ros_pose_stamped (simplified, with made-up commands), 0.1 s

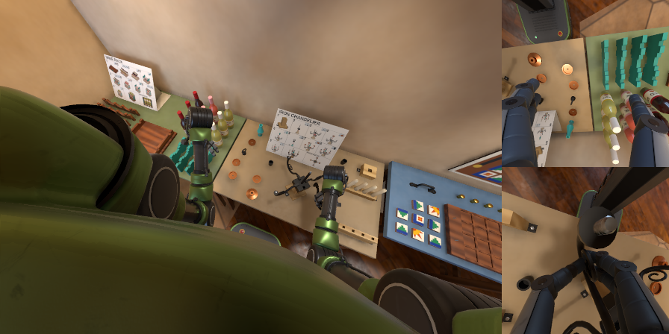R 403 -232 962, -38 12 -92, -33 91 26, 0, tips 0 -5 144, 12 5 146, -12 6 146. L 403 401 1143, -1 -4 -100, 21 98 -4, 126, tips 0 75 145, 12 -74 147, -12 -74 147. Base. Camera 89 24 1828, 39 16 -91, 38 -92 0
right_pose: {position: {x: 0.4033, y: -0.2318, z: 0.9623}, orientation: {x: 0.191, y: -0.960, z: -0.099, w: 0.178}}
right_gripper: {position: 0.0000}
right_thumb: {thumb_x: 0.0000, thumb_y: -0.0055, thumb_z: 0.1439}
right_index: {index_x: 0.0115, index_y: 0.0049, index_z: 0.1458}
right_middle: {middle_x: -0.0115, middle_y: 0.0058, middle_z: 0.1459}
left_pose: {position: {x: 0.4032, y: 0.4010, z: 1.1433}, orientation: {x: -0.104, y: -0.994, z: 0.019, w: 0.003}}
left_gripper: {position: 0.1261}
left_thumb: {thumb_x: 0.0000, thumb_y: 0.0752, thumb_z: 0.1454}
left_index: {index_x: 0.0115, index_y: -0.0741, index_z: 0.1465}
left_middle: {middle_x: -0.0115, middle_y: -0.0741, middle_z: 0.1465}
base: {forward: 0.0000, left: 0.0000, turn_left: 0.000}

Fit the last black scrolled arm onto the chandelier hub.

right_pose: {position: {x: 0.3998, y: -0.2038, z: 0.9579}, orientation: {x: 0.311, y: -0.928, z: -0.080, w: 0.190}}
right_thumb: {thumb_x: 0.0000, thumb_y: 0.0134, thumb_z: 0.1330}
right_index: {index_x: 0.0115, index_y: -0.0114, index_z: 0.1370}
right_middle: {middle_x: -0.0115, middle_y: -0.0111, middle_z: 0.1369}
